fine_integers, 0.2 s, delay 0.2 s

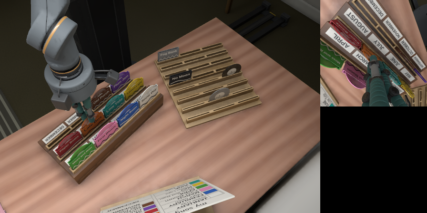R 500 -331 116, -1 1 -100, -98 -18 0, 6. Base. Camera 922 -416 764, -43 33 -84, 61 79 0
50026,-33148,11629,-24152,20039,165,607,0,0,0

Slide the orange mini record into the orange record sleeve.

50039,-33153,10828,-24147,20045,98,400,0,0,0
